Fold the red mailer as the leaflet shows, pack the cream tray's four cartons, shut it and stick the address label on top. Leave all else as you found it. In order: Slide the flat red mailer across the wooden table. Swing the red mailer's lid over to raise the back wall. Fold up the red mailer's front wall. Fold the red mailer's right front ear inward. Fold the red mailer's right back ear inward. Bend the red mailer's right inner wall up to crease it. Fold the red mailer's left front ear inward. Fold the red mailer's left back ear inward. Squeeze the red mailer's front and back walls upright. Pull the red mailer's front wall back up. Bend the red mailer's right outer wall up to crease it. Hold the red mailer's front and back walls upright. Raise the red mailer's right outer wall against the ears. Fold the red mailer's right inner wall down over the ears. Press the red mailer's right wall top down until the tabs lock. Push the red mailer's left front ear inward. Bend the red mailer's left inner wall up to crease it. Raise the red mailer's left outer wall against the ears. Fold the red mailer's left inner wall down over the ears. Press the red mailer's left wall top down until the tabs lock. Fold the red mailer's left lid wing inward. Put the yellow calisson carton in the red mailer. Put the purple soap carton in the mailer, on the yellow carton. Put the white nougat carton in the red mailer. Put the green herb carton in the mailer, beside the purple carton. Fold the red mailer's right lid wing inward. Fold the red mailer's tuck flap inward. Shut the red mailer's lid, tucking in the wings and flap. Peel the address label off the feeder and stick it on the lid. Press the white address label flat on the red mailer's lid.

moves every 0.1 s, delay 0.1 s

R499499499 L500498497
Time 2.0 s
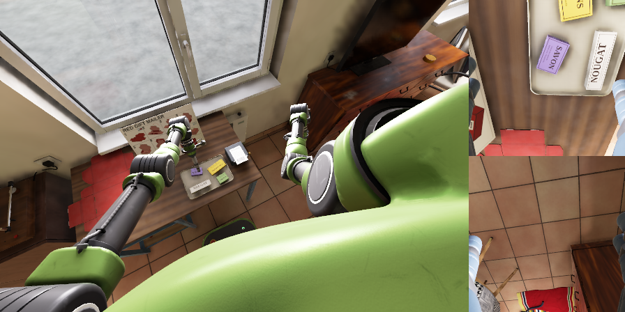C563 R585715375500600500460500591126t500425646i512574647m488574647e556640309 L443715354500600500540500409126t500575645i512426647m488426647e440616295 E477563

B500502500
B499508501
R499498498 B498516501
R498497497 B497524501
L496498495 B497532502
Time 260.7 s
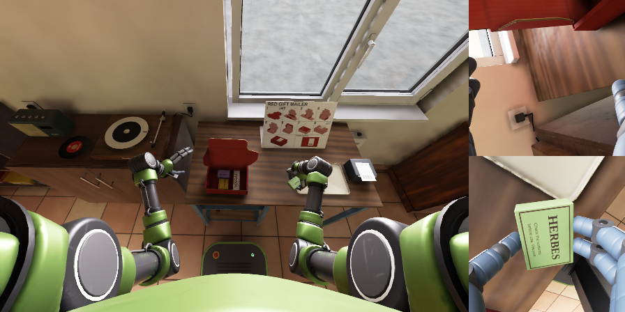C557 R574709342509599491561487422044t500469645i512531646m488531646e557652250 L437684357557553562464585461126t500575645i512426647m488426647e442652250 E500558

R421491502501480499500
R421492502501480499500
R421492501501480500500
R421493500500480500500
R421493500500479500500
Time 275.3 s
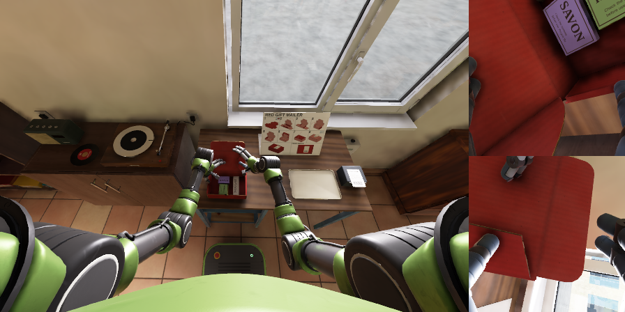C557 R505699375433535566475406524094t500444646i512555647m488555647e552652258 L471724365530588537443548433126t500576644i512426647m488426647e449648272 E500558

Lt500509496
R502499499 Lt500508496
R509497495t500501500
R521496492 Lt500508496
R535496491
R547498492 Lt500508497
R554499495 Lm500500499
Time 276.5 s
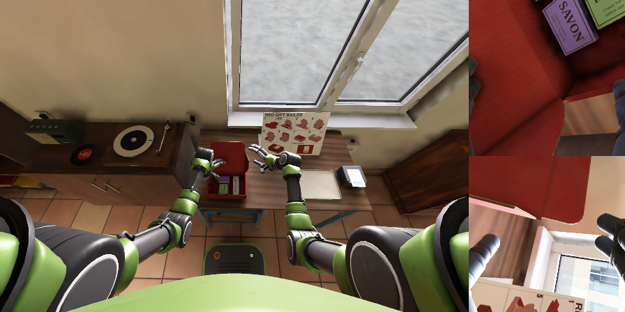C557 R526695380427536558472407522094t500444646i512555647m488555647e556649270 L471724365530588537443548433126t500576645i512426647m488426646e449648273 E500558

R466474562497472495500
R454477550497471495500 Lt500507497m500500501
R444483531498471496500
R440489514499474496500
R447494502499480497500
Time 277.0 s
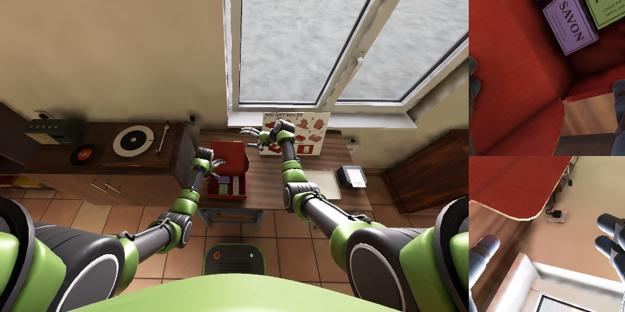C557 R510687399413541526460409512094t500444646i512555647m488555647e552632303 L470724364530588537443548433126t500576646i512426647m488426647e449648272 E500558

R459497498499486497500
R476499498499492498500 Lt500507496
Lt500507496
R496499499
Lt500507496
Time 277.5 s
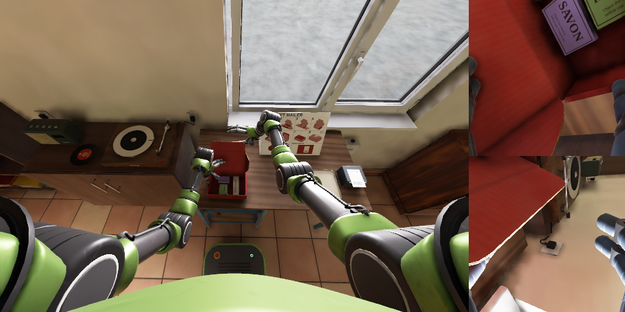C557 R498686399411544512456410506094t500444646i512555647m488555647e548626309 L471724364530588537443548433126t500575646i512426647m488426647e449648272 E500558

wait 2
Lm500501500
hold
R500500500
Lm500501500
hold
R500500499 Lt500507497
hold
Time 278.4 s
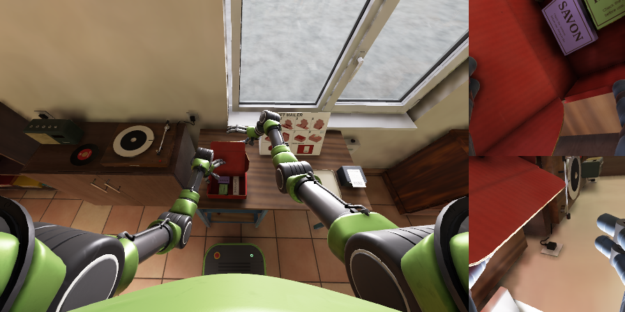C557 R498686399411544512456410506094t500444646i512555647m488555647e548626309 L471724364530588537443548433126t500575645i512426647m488426646e449648272 E500558

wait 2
R490497498501499500500 Lm500502501
R482495495
R474489490501498500500
R474485483
R479483474 Lt500507498
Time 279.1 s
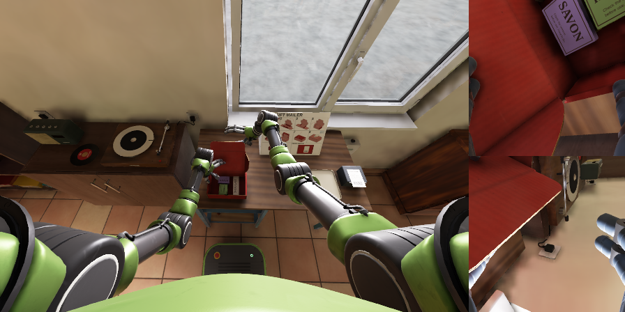C557 R493684397411544511456410505095t500443646i512555647m488555647e546628307 L471724364530588537443548433126t500575645i512426647m488426646e449648271 E500558

R487484465
R493492459 Lt500507497
R496501457
R497513459
R498522464 Lt500508495
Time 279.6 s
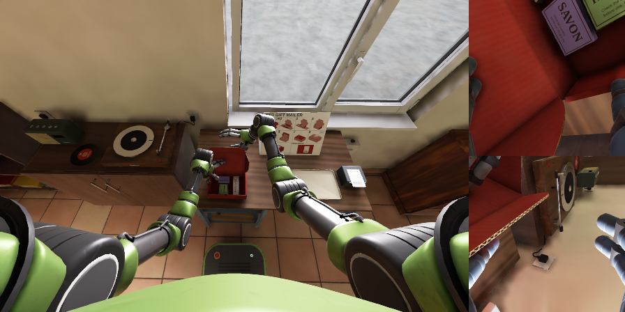C557 R489680385411544511456410503095t500443646i512555647m488555647e546639293 L471723364531587539442550435126t500574647i512426647m488427647e449649271 E500558

R499529471
R499532479 Lm500499500
R499531488t500496499
R499528493t500495499 Lt500508496
R500520496t500494499
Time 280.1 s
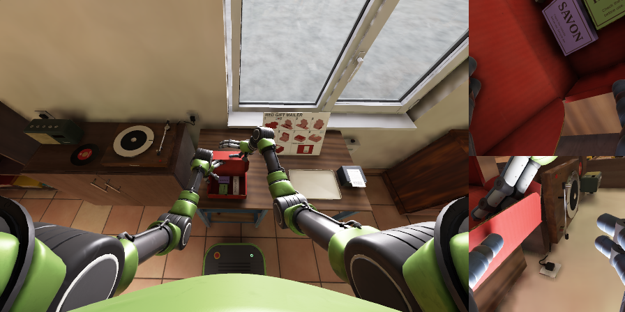C557 R489689376411544511456410503089t500449646i512555647m488555647e547643286 L471724364531587538443549434126t500575645i512426647m488426647e449648272 E500558

R499515496t500490499
Rt500486499 Lt500509497
Rt500483498
Rt500481498 Lm500495498
Rt500479497 Lm500493497
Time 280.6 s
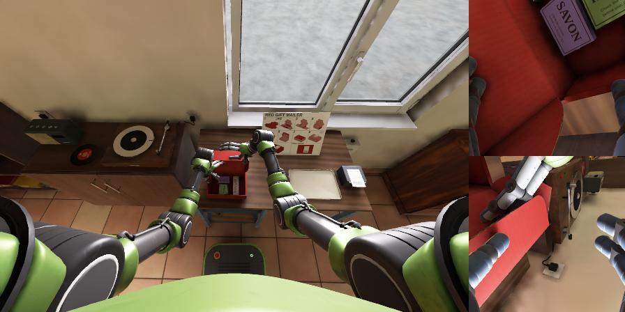C557 R489692376411544511456410503085t500453646i512555647m488555647e547643286 L470724364529588536442547433126t500574646i512426647m488431649e449648273 E500558

Rt500477497 Lt500510495m500492496
Rt500481497 Lm500492496
Rt500484497 Lm500492496
R500502499t500489497 Lm500491496
R500493501t500494498 Lm500495498
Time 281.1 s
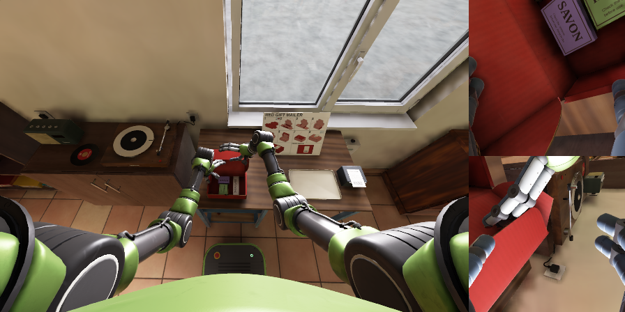C557 R489694375411544510456410504105t500433644i512555647m488555647e547643285 L471724364530588537443547433126t500576646i512426647m488425646e449648273 E500558

R501482503t500501500 Lm500501501
R504470508500503500500t500508502 Lm500504502
R509464514500508500500t500512503
R520465520500514499500t500511502 Lt500507496m500505502
R531470524499519498500
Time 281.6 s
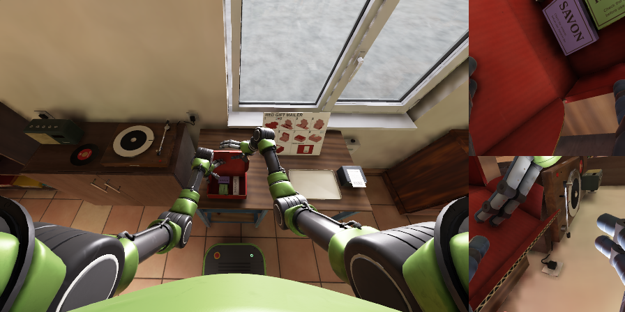C557 R490685378411544514456410506100t500438645i512555647m488555647e547643286 L471724364530588537443548433126t500576645i512426647m488424646e449648272 E500558

R542478523499522497500t500504501 Lm500504501
R548484520499523497500 Lm500503501
R551489514499523497500
R551492510499522497500t500502500 Lm500499500
R545495506499519497500t500501500 Lt500507497m500498499
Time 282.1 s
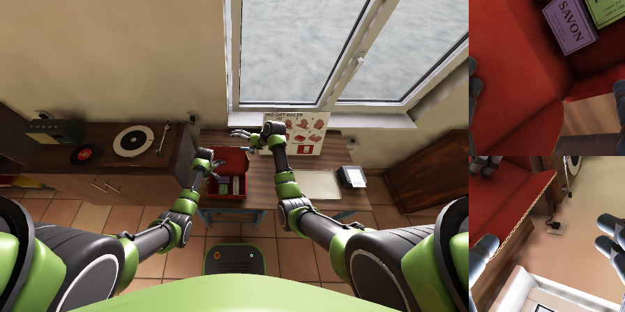C557 R507678386421548538457412520095t500443646i512555647m488555647e552645282 L471724364530588537443548433126t500576645i512426647m488428647e449648272 E500558

R536497504499515498500
R522498502499510499500t500499500
Lt500507497m500497499
hold
Lm500496499
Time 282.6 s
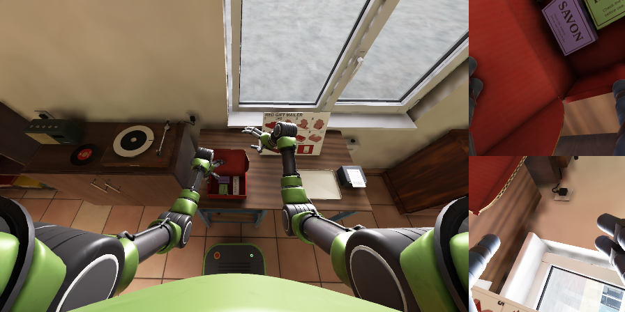C557 R519676388429550550459413529094t500444646i512555647m488555647e554646280 L471724364530588537443548433126t500575645i512426647m488428647e449648272 E500558

hold
hold
R503507495497502499500t500507500i500492500m500492500 L497506495505500495500m500497499
R508515489493505499500t500511500i500489500m500489500 L496504493509499492500m500497499
R516527481488511498500t500511500i500489500m500489500 L493500489514499487500
R521536474484515497500t500511500i500489500m500488500 L490497486519498483500
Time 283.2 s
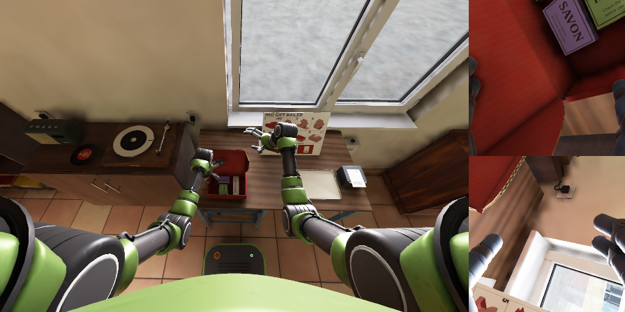C557 R521680386432553551460415535077t500453646i512546647m488546647e554646278 L470723363534585542445553436126t500576645i512426647m488425647e448649268 E500558

R525543470481518496500t500511500i500489500m500489500 L489496484520498481500t500506497m500498499
R526545468480518496500t500504500i500497500m500497500 L489494484520498482500m500499499
R523540472482516496500t500502500i500498500m500498500 L491489486516499486500t500507496m500500499
R518531478485513497500t500503499i500497499m500497499 L492483486511499490500m500502501
R512519486t500510498i500492499m500492499 L489476482509499492500t500508496m500502501
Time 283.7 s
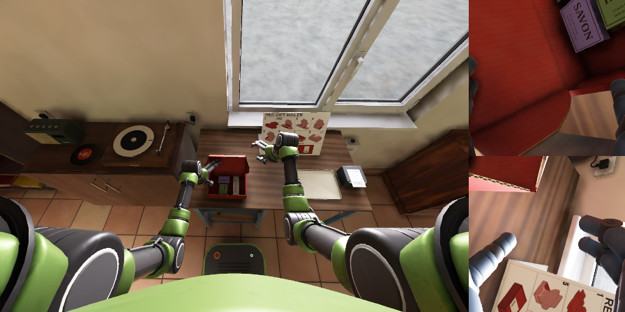C557 R531695376445567550467428560061t500460646i512539647m488539647e555649272 L467719360546568557457574448126t500576645i512426647m488424646e445652251 E500558

R507510492495504498500t500503500i500498500m500498500 L484471479508497493500t500502499
Rt500508499i500494500m500494500 L471470479505493494500t500496502
Rt500497501i500501501m500502501 L460472488500489494500t500494503
Ri500501500m500501500 L454476514492487495500
R499500500 L455481541485489494500
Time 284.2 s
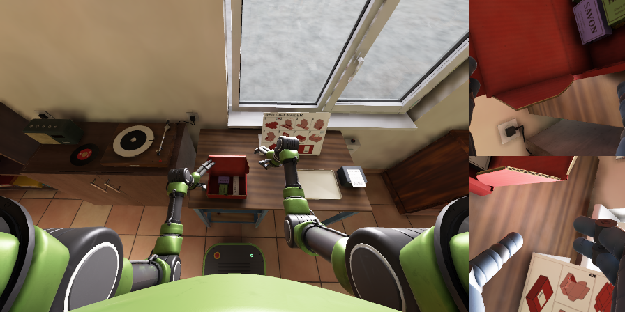C557 R533699373449571548469432567049t500467645i512533647m488533647e555649272 L458708353547560565468580450126t500577644i512426647m488426647e445653241 E500558

L465481557483498496500
L475478559483507498500
L485477547487513499500
L490479534491513500500
L495485518495509500500
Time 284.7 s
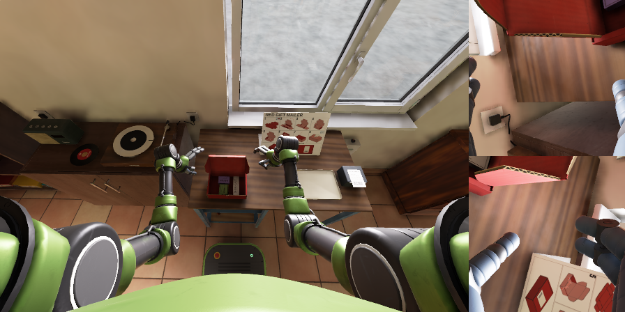C558 R533699373449571548468433567054t500464646i512535646m488535646e555649270 L446701371551570551470570435126t500575645i512426647m488426647e439648271 E500558

hold
L499496502
hold
hold
hold
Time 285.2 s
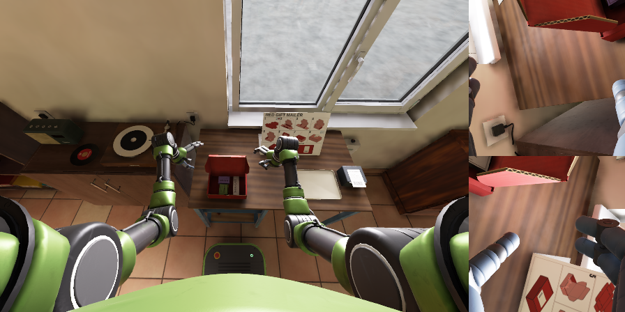C557 R533699373449571548468432567054t500464646i512535646m488535646e555649271 L445698375553571546466568435126t500575645i512426647m488426647e438646276 E500558

hold
hold
R501498498
hold
hold
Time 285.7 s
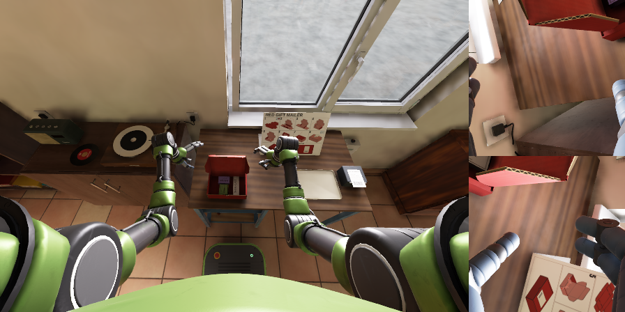C557 R533699373449571548468432567054t500464646i512535646m488535646e555649271 L445698375553571546466568435126t500575645i512426647m488426647e438646276 E500558

hold
Lt500495500i500504500m500504500
Lt500487500i500512500m500512500
Li500512500
Lt500488500i500511500m500511500
Lt500488500i500511500m500511500
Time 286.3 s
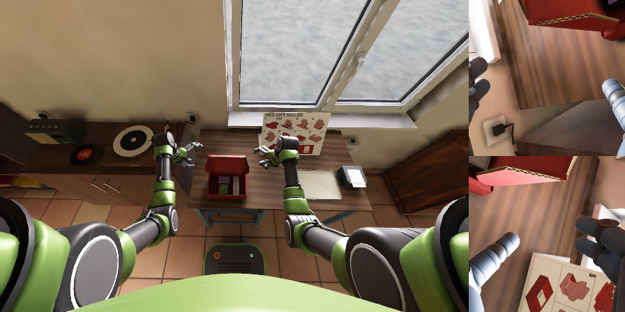C557 R533699373449571548468432567054t500464646i512535646m488535646e555649271 L445698375553571546466568435107t500562645i512439647m488438647e438646276 E500558

Lt500488500i500511500m500511500
Lt500488500i500511500m500511500
Lt500488500i500511500m500511500
Lt500488500i500511500m500511500
Lt500488500i500511500m500511500
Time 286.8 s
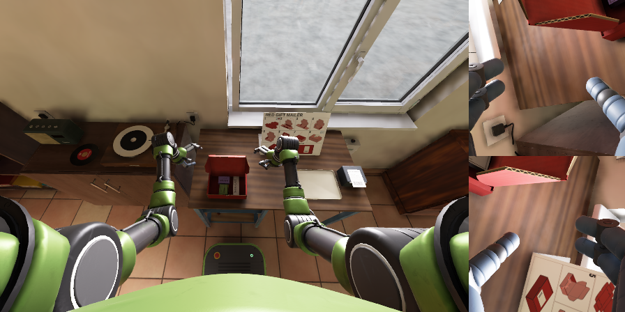C557 R533699373449571548468432567054t500464646i512535646m488535646e555649271 L445698375553571546466568435070t500543646i512456647m488456647e438646276 E500558

Lt500495500i500510500m500510500
Lt500496500i500505500m500505500
Lt500499500i500500499m500500499
Lt500495499i500502499m500502499
Lt500499500i500502500m500502500
Lt500497500i500503500m500503500
R499500499 L502499499t500501500i500501500
R492501499 L509501499m500501500
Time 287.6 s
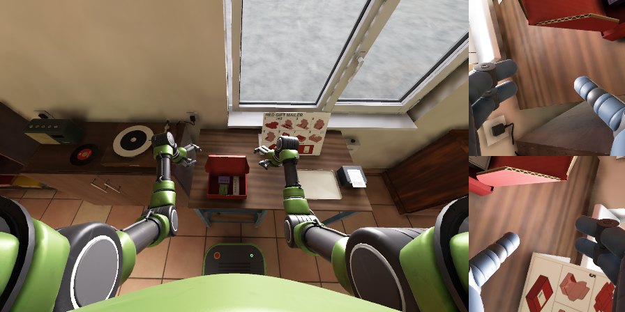C557 R533699373449571548468432567054t500464646i512535646m488535646e555649271 L445698375553571546466568435054t500536645i512464646m488464646e438646276 E500558

R483502500499501501500 L518502498499500500500
R475503501 L526504498
R470503501498500501500 L530504497498500500500
R469504501 L531505497
R470504500 L529505497
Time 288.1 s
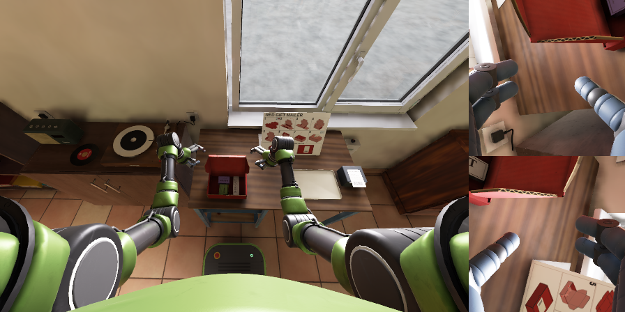C557 R526700373449572548469433568054t500464646i512535646m488535646e553648272 L453700375553572545466567434055t500537645i512465646m488464646e441647276 E500558

R472504499 L528505497
R475505497 L526506496501500500500
R480508493504500500500 L520509491504500500500
R487512487509500500500 L513512486509500500500
R492512479515500500500 L506511479515501499500
